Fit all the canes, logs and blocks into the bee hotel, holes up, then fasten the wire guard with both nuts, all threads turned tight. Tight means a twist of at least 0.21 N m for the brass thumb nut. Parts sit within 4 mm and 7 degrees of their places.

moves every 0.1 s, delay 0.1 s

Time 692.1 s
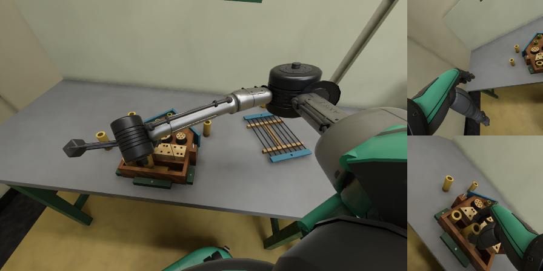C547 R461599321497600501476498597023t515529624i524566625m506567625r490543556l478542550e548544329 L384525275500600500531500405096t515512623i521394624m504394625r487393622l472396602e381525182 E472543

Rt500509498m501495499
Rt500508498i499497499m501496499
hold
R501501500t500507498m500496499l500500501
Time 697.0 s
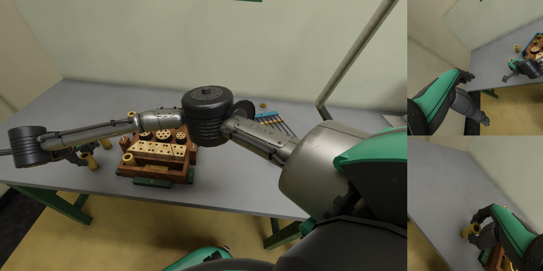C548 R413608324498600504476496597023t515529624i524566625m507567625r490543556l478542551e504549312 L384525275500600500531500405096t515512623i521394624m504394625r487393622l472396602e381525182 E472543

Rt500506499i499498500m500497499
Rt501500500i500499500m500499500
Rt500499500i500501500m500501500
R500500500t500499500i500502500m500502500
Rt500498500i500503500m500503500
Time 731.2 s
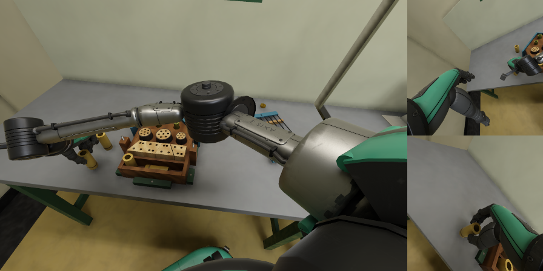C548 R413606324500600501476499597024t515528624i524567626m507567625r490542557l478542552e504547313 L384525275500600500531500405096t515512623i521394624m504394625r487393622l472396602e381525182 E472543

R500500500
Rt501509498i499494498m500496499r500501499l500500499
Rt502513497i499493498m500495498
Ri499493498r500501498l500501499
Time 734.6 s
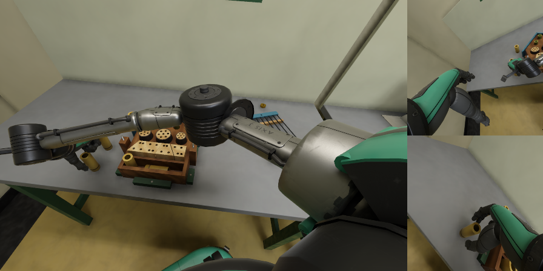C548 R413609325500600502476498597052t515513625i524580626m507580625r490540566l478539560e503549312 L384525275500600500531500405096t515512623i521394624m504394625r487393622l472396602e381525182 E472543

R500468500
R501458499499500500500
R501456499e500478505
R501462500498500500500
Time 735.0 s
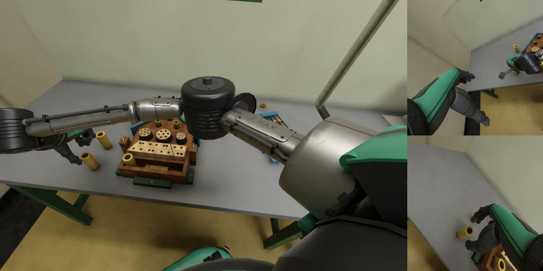C548 R413597324500600501476499597052t515513625i524580626m507580625r490540566l478539560e504544313 L384525275500600500531500405096t515512623i521394624m504394625r487393622l472396602e381525182 E472543

R500472500
R500483500
R500492500
R500497500
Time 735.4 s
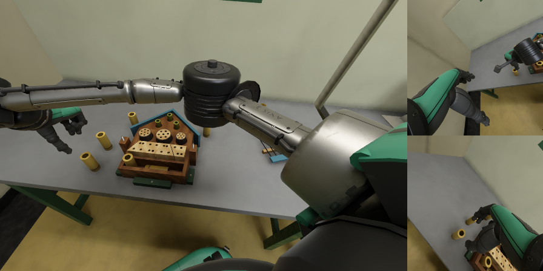C547 R413585324500600500476500597052t515513625i524580626m507580625r490540566l478539560e504538315 L384525275500600500531500405096t515512623i521394624m504394625r487393622l472396602e381525182 E472543

hold
hold
R500507500t500501500i500499500
R499515500t500506499i500497499m500497499r500500499l501500499
R499524500t500503500i500497500m500498500r500499500l501500500
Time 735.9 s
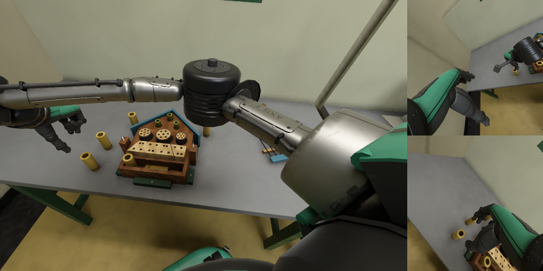C547 R413586324500600500476500597051t515513625i524580626m507580625r490540566l478539560e504539315 L384525275500600500531500405096t515512623i521394624m504394625r487393622l472396602e381525182 E472543

R500528500t500502500r500499500
R500523500t500506499i500497500m500497500r500500499l500500499
R500514500t500501500i500499500m500499500r500501500l500501500
R500506500m500499500l500500501
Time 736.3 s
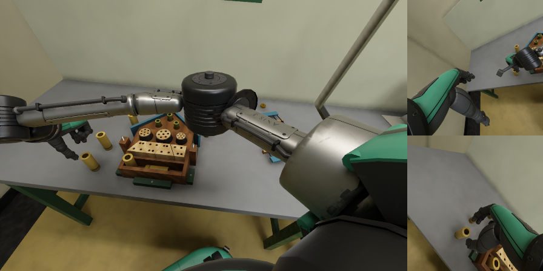C548 R412595324500600500476501597044t515518624i524576626m507577625r490540566l479539559e503543314 L384525275500600500531500405096t515512623i521394624m504394625r487393622l472396602e381525182 E472543

R501503500r500500501l500500501
hold
R500501500
hold
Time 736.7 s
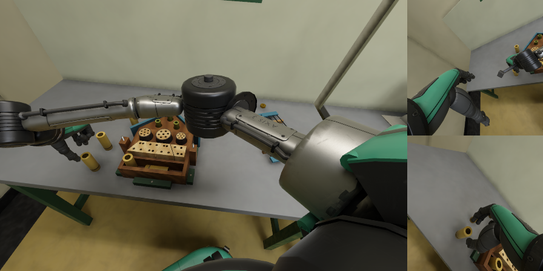C547 R412597324500600500476500597043t515518624i524576626m507576625r490540566l479539560e503544313 L384525275500600500531500405096t515512623i521394624m504394625r487393622l472396602e381525182 E472543

R500500500
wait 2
R500505501t500503500i500498500m500499500
R500511501t501507499i500496499m500497499r500500498l500500498
R501516501501500500500t500503500i500496500m500496500r499500500l501500500e500504499
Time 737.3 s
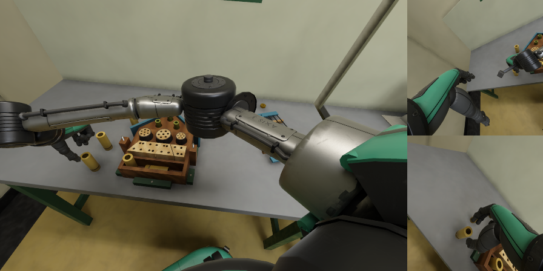C547 R412598325500600500476500597043t515518625i524576626m507576625r490540566l479539560e503545313 L384525275500600500531500405096t515512623i521394624m504394625r487393622l472396602e381525182 E472543

R500515500t500504500i500498500m500498500r500500499l500500499e500504499
R500512500t499500500r500500501l500500501e500504499
R500509499t500501500i500499500e500504499
Rt500506499i500496500m500497500r500500499l500500499
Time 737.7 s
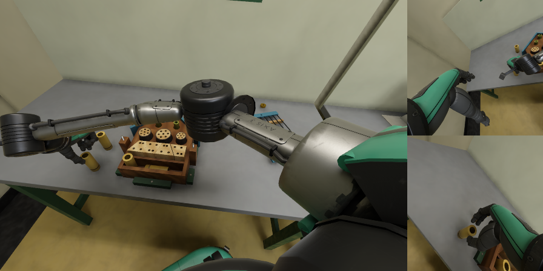C548 R412604325500600500476500597034t515523624i524572625m507573625r490540565l479539559e503547313 L384525275500600500531500405096t515512623i521394624m504394625r487393622l472396602e381525182 E472543

Rt501500500i500499500m500500501r499500500l501500500
Rt500505499i500497499m500497499r500500499l500500499
R500500500t500500501i500498500m500498500r500500501l500500501
Rt500503500i500496500m500495500
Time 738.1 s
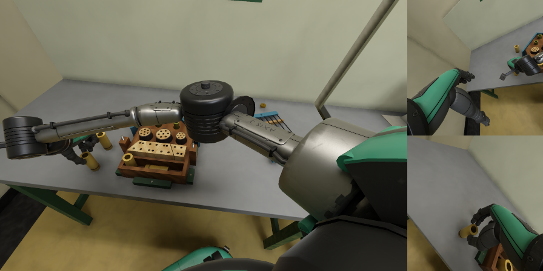C548 R412605325500600501476500597030t515526624i524570625m507572625r490540565l479539559e503547313 L384525275500600500531500405096t515512623i521394624m504394625r487393622l472396602e381525182 E472543

hold
Rt499500500i499500500m500501500
Rt500505499i499498499m500499499r500500499l501500499
Rt501511498i499496499m500497499r500500497l501500497
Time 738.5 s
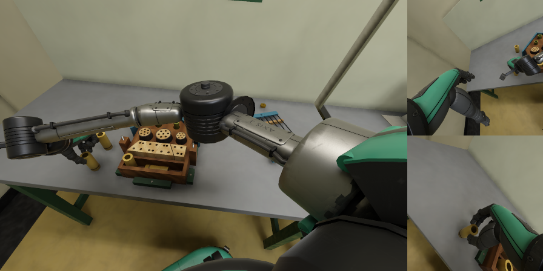C548 R412605325500600501476500597026t515527624i524567625m507568625r490540566l478539560e503547312 L384525275500600500531500405096t515512623i521394624m504394625r487393622l472396602e381525182 E472543

Rt502514496i500494498m499494498
Rr500500497l501500497
Rt501512497i499492498m500493498r500500497l501500497
hold
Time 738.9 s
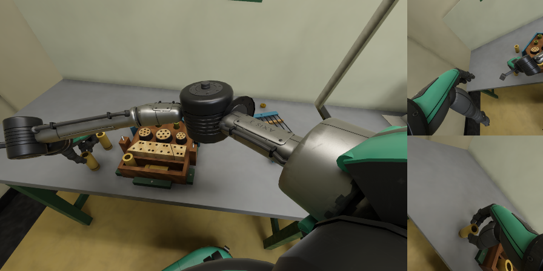C548 R412605325500600501476500597023t515530624i524567625m506568625r490540563l479539557e503547312 L384525275500600500531500405096t515512623i521394624m504394625r487393622l472396602e381525182 E472543

Rm500494498r500500497l500500498
Rr500500497l500500498
hold
Rm500495499r500501498l500501498
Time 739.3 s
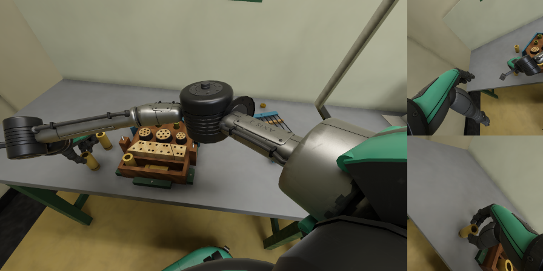C548 R412605325500600501476500597023t515529624i524567625m506567625r490540560l479539554e503547312 L384525275500600500531500405096t515512623i521394624m504394625r487393622l472396602e381525182 E472543

hold
hold
R500493500i499494499r500501499l500501499
R500485500t500511497m500496498
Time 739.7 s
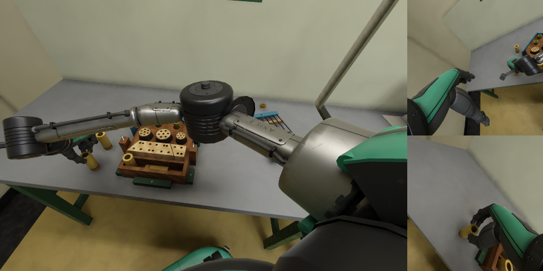C548 R412605325500600501476500597023t515529624i524567625m506567625r490540558l479540552e503547312 L384525275500600500531500405096t515512623i521394624m504394625r487393622l472396602e381525182 E472543

R501470500r499501499l500501499
R501457500t500510497r499501499
R505444500t501509498e504474508
R512441499m500496499r500502499e509466511
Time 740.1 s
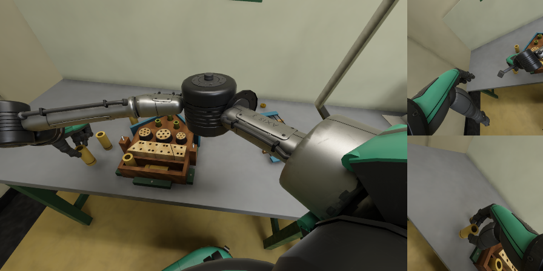C548 R413594325500600501476499597023t515529624i523567625m506567625r490542557l478541551e504543314 L384525275500600500531500405096t515512623i521394624m504394625r487393622l472396602e381525182 E472543

R532453497e526468520
R552471496e542480526
R565488496e555494528
R568497496e556501523
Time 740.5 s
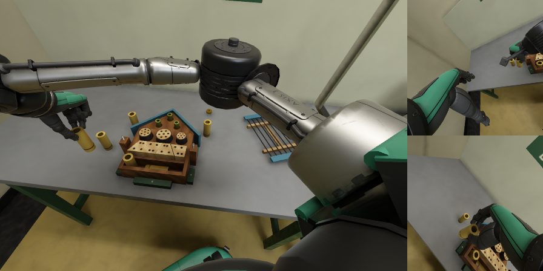C547 R424576324500600501476499597023t515529624i523567625m506567625r490543556l478541551e514532322 L384525275500600500531500405096t515512623i521394624m504394625r487393622l472396602e382525182 E472543

R567502495e557503518
R564505495e556504513
R553510496e549506508
R540516497e536508503
